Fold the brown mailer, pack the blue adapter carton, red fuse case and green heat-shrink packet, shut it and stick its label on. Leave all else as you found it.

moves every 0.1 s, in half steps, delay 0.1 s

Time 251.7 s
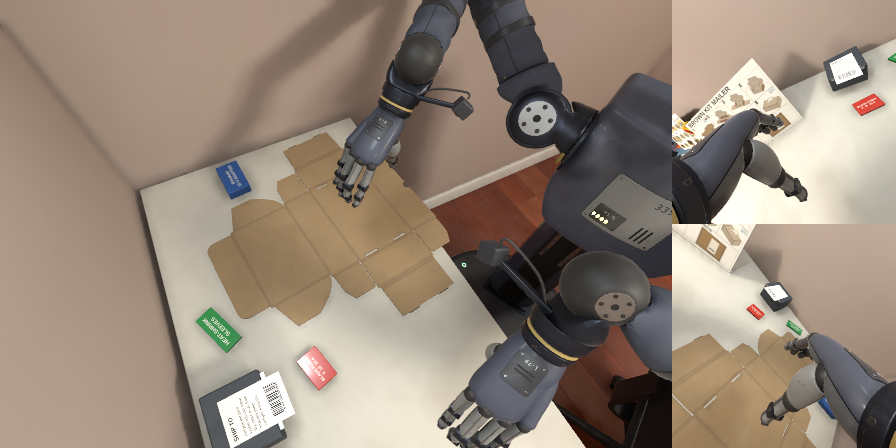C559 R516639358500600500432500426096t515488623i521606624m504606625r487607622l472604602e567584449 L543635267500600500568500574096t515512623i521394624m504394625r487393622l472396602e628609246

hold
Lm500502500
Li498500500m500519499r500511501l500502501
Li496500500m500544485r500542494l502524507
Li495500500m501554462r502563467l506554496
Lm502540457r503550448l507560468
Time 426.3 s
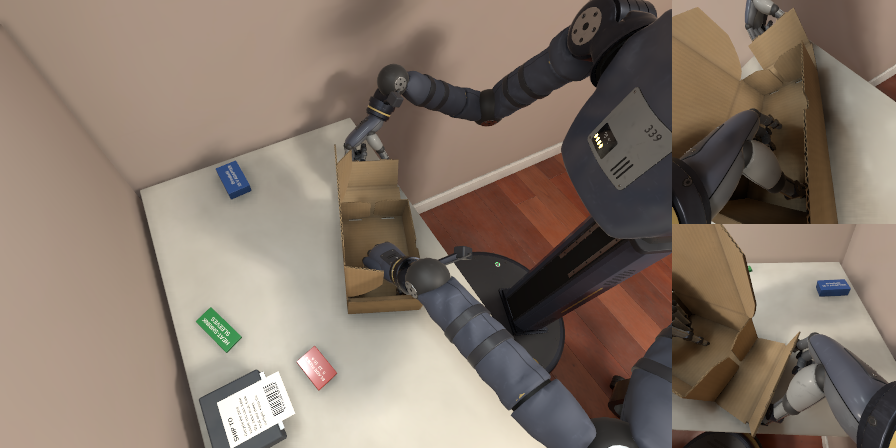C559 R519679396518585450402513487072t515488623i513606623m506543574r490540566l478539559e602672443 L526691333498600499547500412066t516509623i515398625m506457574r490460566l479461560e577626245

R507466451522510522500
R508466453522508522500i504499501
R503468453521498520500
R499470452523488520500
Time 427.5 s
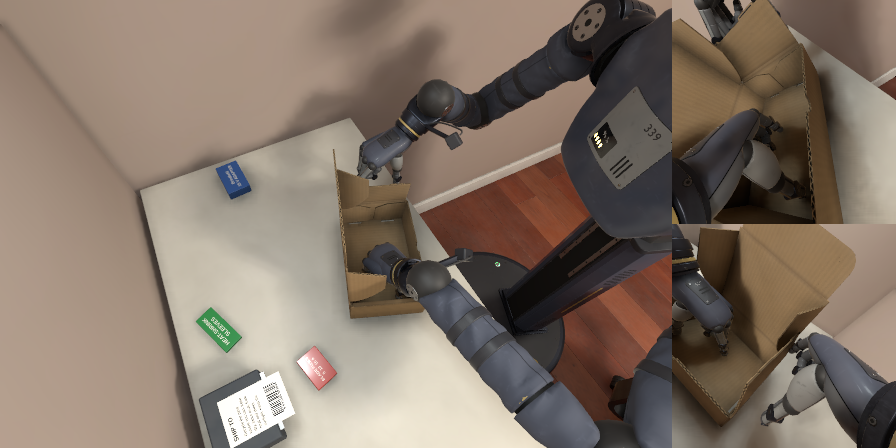C559 R520666373486597481413479456071t515488623i511604623m506543574r490540566l478539559e593670440 L525690333496600501547502412062t514508623i515407627m506457574r490460566l479461560e578626244

R508528466508460512500i510502500 Li504501501
R501548477511466509500i507500500 Li504501501
R494548487516484499500 L507534496t500501500i504501500
R492540494520504491500i503496501 Li504499500
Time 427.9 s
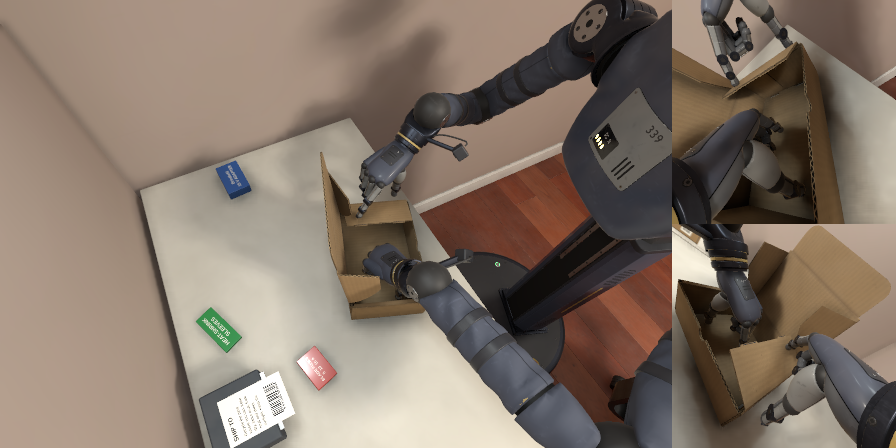C559 R522673368483598487426479437073t515488623i521606623m506543574r490540566l478539559e593669442 L525690332496600500547502412061t514507623i515405627m506457574r490460566l479461560e577626244

R489530497524516490500i501496502 Li504498500
R490524501527522491500i499496502 L508534497t501501500i504497500
R491518503527524493500i497495502 L508534497494502494500
R492516507526520496500i497494501 Lt502502499i505496499
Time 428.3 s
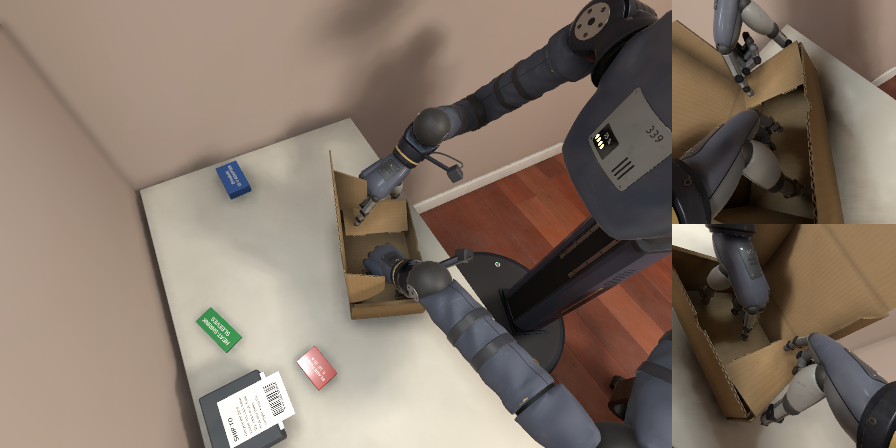C559 R521678368489599507416494446070t515487623i521602625m506543574r490540566l478539559e588669435 L526690332497600500547501412061t514506623i515404626m506457574r490460566l479461560e577626244

R494510515523500494500i497495501 Lt502501500i505495499
R499506523521482493500i496495501 Li505495499
R499506530515472495500i496493502 Lt502502500i504495499
R501506527509468497500i495489502 Lt503502499
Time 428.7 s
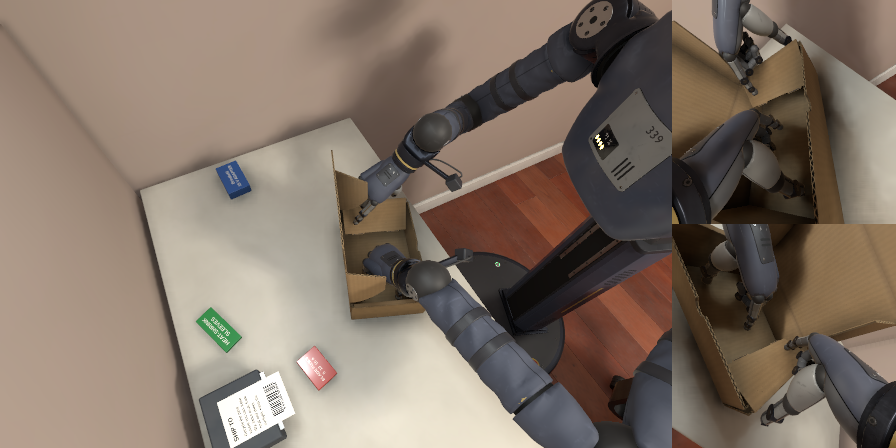C559 R521678371490598519420503440072t515487623i521606624m506543574r490540566l478539559e584668435 L526691332497600499547501412063t514506623i517400625m506457574r490460566l479461560e577625245

R500506525508468497500i494485503
R501510523508470497500i494484503 L505532496i501500500
R499524517505482496500i494484503 Lt503501500
R499538509503494497500 Li500503501
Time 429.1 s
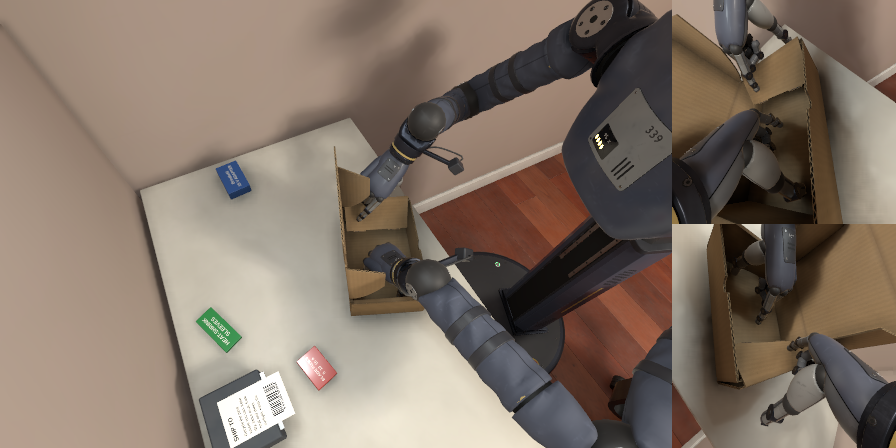C559 R522678374485597520436506423073t515487623i514607623m506543574r490540566l478539559e583664442 L526691333498600499546500411066t516508622i519396624m506457574r490460566l479461560e577626245

R498542507 Li500504501
R500548506i500488503 Lt503501500i499505501
R501554508m500501503 Li499507501
R503556509i501492502 Li499508502
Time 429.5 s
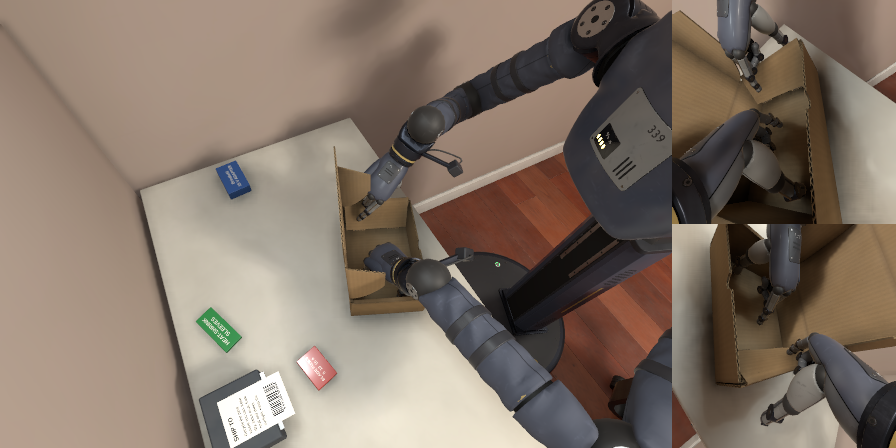C559 R521680373481596519437503422069t515487623i512598625m507544568r490540566l478539559e585665443 L526691333498600499546500411066t515508622i518396624m506457574r490460566l479461560e576625245

R504556511i502493501m500500506 Li498509502
R504552511507502489500i502494501r499500499 Li498510503
R504534511510514492500i502495501m499499508 Li498511503
R504516511513526496500i502496501m499498509 Li498512503
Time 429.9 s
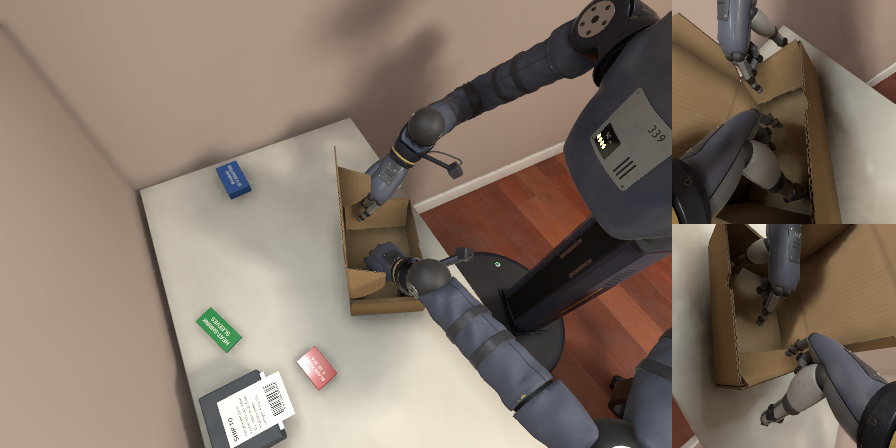C559 R521680373482596521434504425069t515487623i515597626m507545568r490540566l478539559e585665442 L526691333498600499545500411066t514508622i517397625m506457574r490460566l479461560e576626245

R501514510509520497500m499499509
Rm500499508 Li498511502
R497518511i499493501m500500508
Rm500500508 Li498511502
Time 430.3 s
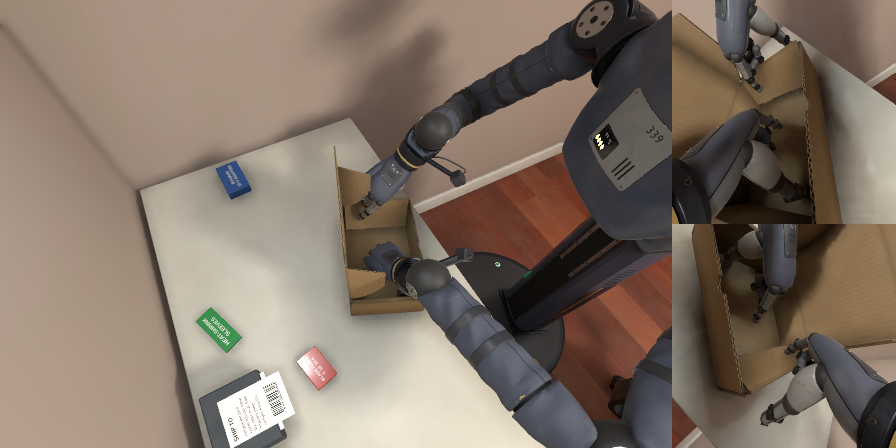C559 R522679374483595525428506431068t515487623i517598626m506543575r490540566l478539559e584666439 L526691333497600499545501411066t514509622i516398625m506457574r490460566l479461560e576626245

Rm500500506r501500500 Li498511502
Ri498493501
hold
Rm499501504r500500501 Li498511502
Rm499501503
Rm500502503
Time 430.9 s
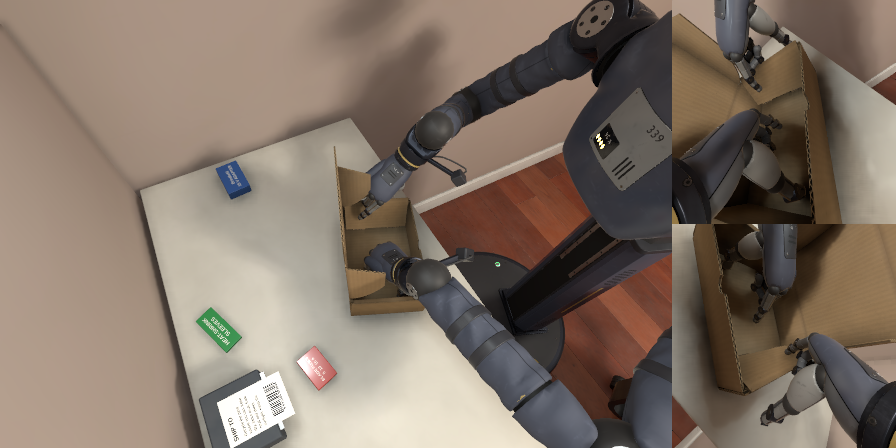C559 R522679374483595525428506431068t515487623i516598626m506542576r490540566l478539559e584666439 L526691333497600499545501410066t514509622i516398625m506457574r490460566l479461560e576626245

Ri498493501m500502502
Rm500501503
Rm500501503 Li498511502
Rm500501503
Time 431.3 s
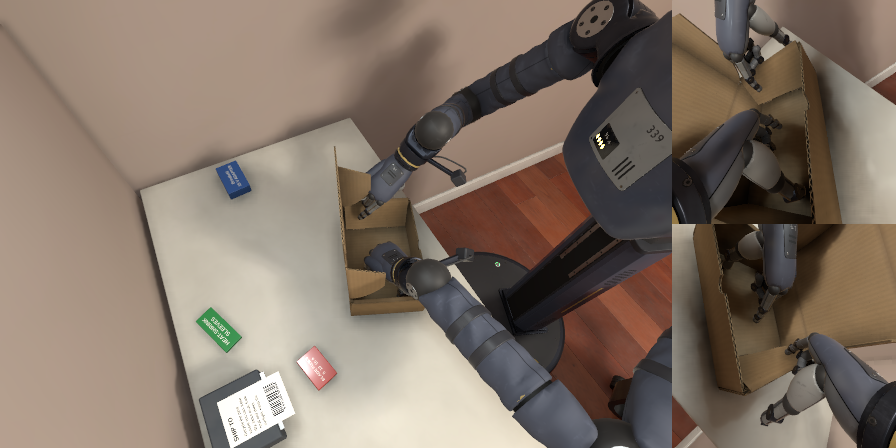C559 R522679374483595525428506431068t515487623i516598626m506543575r490540566l478539559e584666439 L526691333498600499545501410066t514509622i516398625m506457574r490460566l479461560e576626245

Rr499500499
Rm500501502
Ri498494501
Li497511502
hold
Rm500500503
Rr501500500 Li498511502
hold
Rm500499502
hold
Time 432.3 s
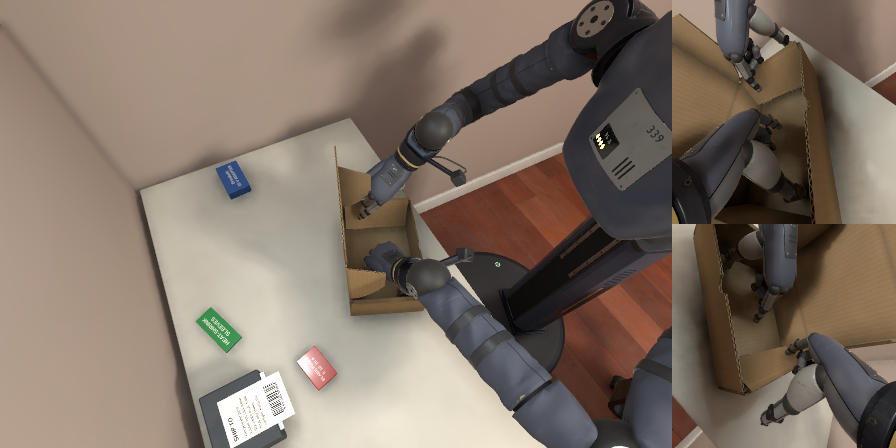C559 R522679373483595525428506431068t515487623i515597626m506544574r490540566l478539559e584666439 L527691333498600499544501410066t514509622i515398625m506457574r490460566l479461560e576626245

hold
Ri498494501
hold
hold
Rr499500500
Ri499494501 Li499511502
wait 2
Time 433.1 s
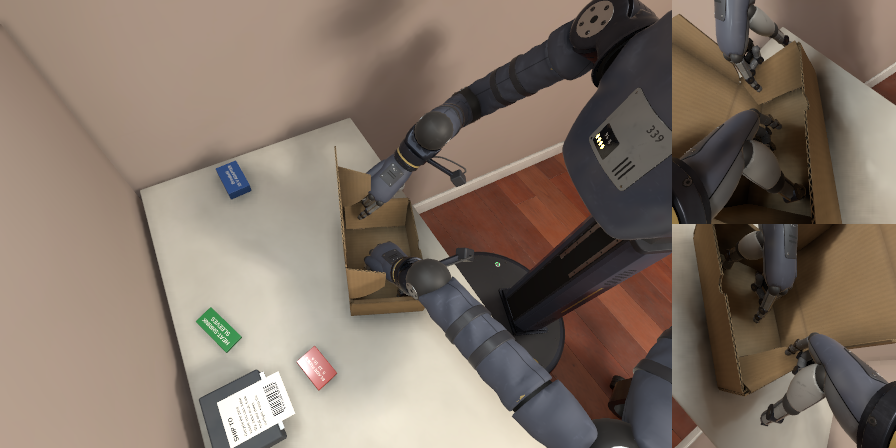C559 R522679373483595526428506431068t515487623i515597626m506543574r490540566l478539559e584666439 L526691333498600499545501410066t514509622i515398625m506457574r490460566l479461560e576626245

Rm499499502
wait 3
Rr501500501
Ri499495501
hold
Rm501499502
hold
Rr500500499
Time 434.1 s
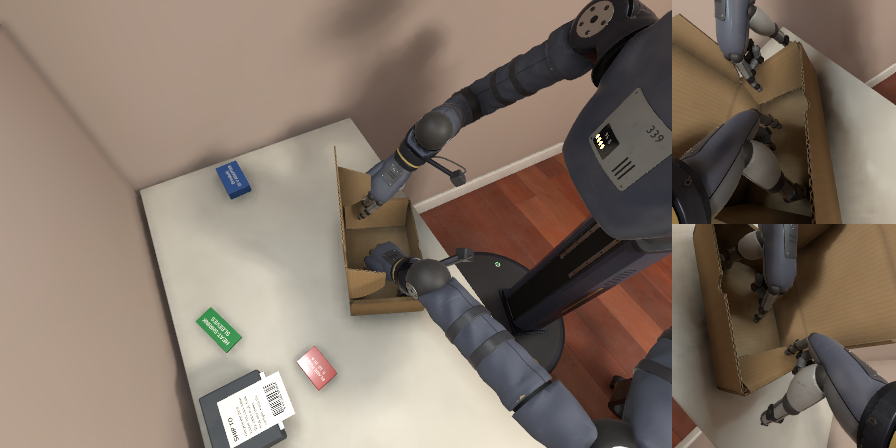C559 R522679373483595526428506431067t515487623i516597626m506543574r491540567l478539559e584666439 L526691333498600499545501411066t514509622i515398625m506457574r490460566l479461560e576626245

Ri498496500m500500502
Rr499500499
hold
hold
Rr500501500
Ri499495501
hold
Ri499494501
hold
hold
Ri499494501r500499500
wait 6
Rr500500501
R497518509503504495500
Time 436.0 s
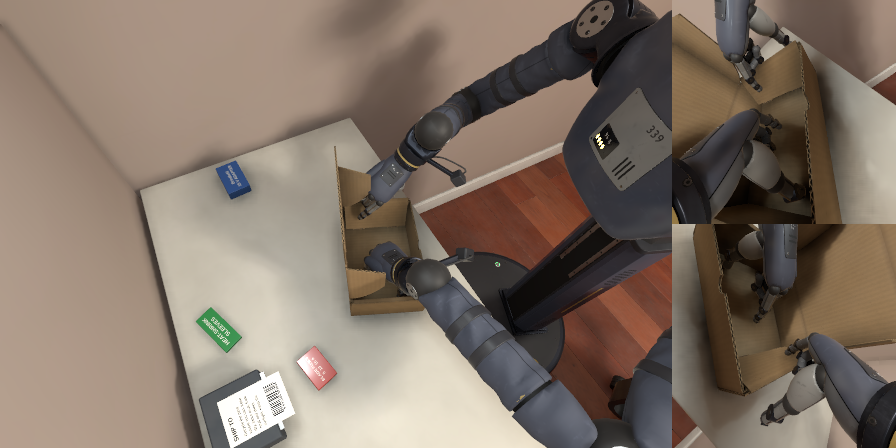C559 R522679373483595526428506431068t515487623i515597626m506543574r490540566l478539559e584666439 L526691333498600499545501411066t514509622i515398625m506457574r490460566l479461560e576626245

R501516510508514497500
R507514508511522501500 L500530487
R508514506513524502500r500501500 L500530481
R511512507513526502500m499499500 L501530477
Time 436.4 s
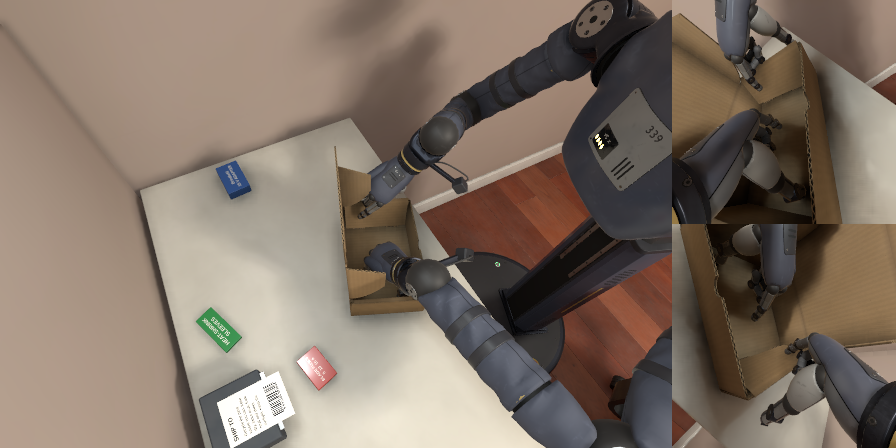C559 R523679373485593533420508440069t515487623i517600625m506544575r490540567l478539559e583667435 L526691333498600499545500410066t515508622i515398625m506457574r490460566l479461560e577625245

R508508510511530501500
R503504516509530501500i496489502r500500499
R499494522503518501500m500499500
R496490525497508499500i495486503
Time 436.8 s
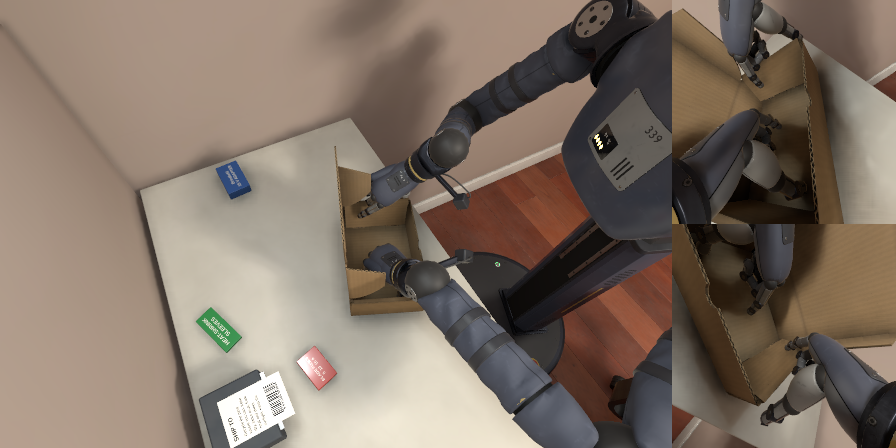C559 R525678374488592538412508453072t515488623i520606624m505543575r490541566l478539559e583668431 L526691332498600499545500411063t518505623i515398624m506457574r490460566l479461560e577625245

R494508521497504499500i494486503m501500499 L503532491
R494526515i492485503m501501499 L504532492
R495532510 L503532495
R494534513i492486502 L501532496
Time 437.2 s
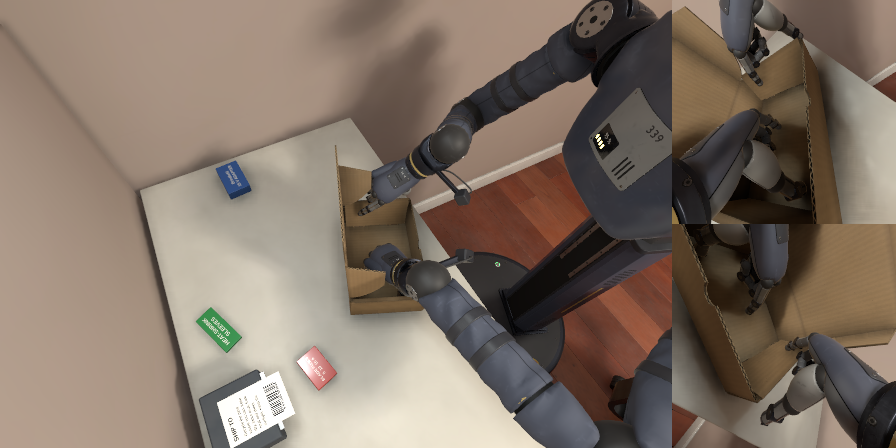C559 R526679374487593535413506452072t515488623i518605624m506543574r490540566l478539559e584668433 L526691332498600499545500411064t516507622i514398624m506457574r490460566l479461560e577625245

R492538513i493486502 L501532496
R492542515 Li501510502
Rm499500503
R496540518 Li502509502
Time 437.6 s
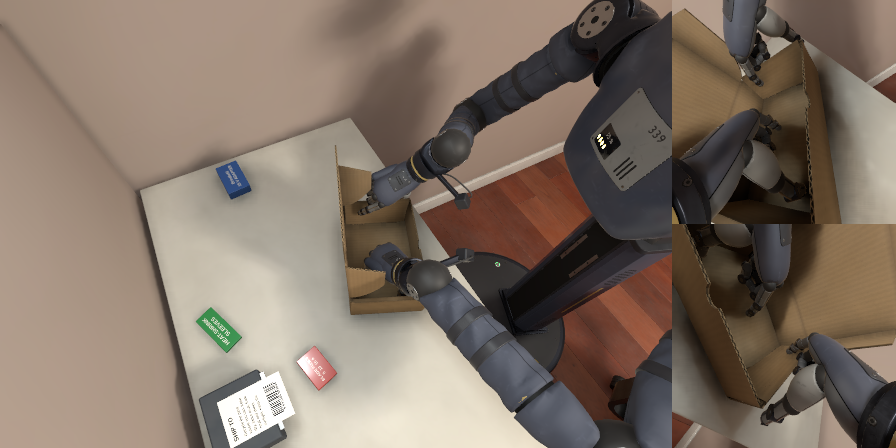C559 R525680373484593535412503452069t515488623i513600625m507543571r490540566l478539559e586669433 L526691333497600499545501411065t516508622i513400625m506457574r490460566l479461560e577626245

Ri497491502m499501504
Rr500499500 Li502509502
Ri498491501m499501505 Li503509502
hold
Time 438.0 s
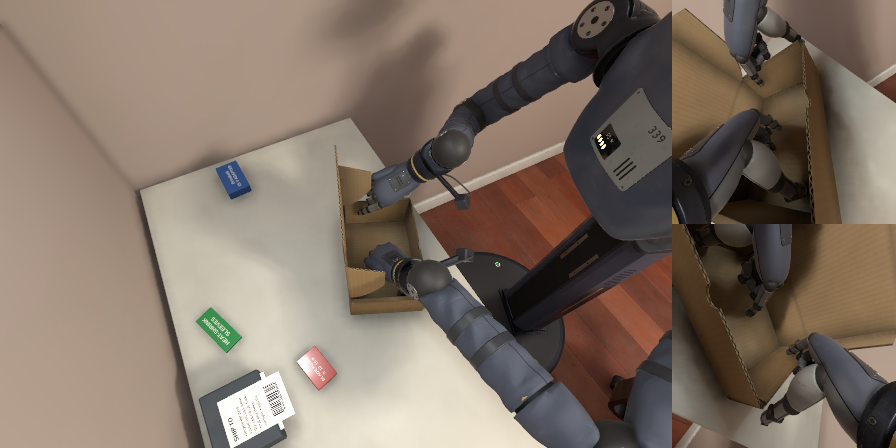C559 R525680373484592535412503452069t515488623i513599625m506544571r490540566l478539559e586669433 L526691333497600499546501411065t516508622i514400625m506457574r490460566l479461560e577626245

Ri498492501m499501506
Ri499492501r500501500
Ri499492502m499501507 Li503509502
hold
Rm500501508
Ri499492501
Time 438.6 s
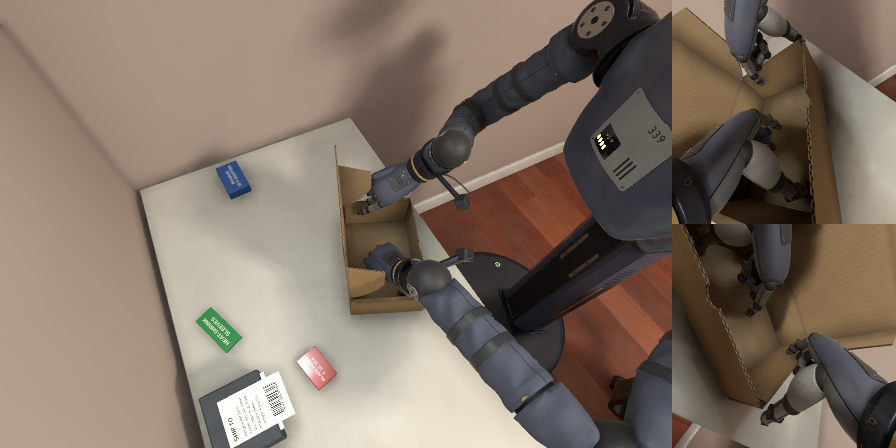C559 R525680374484592535412503453069t515488623i514599625m506543572r490540566l478539559e585669433 L526691333497600499546501411065t516508622i515400625m506457574r490460566l479461560e577626245

Rm500502508
Rm499502508
Rm499502509
Ri499492502
R496534518m500503509
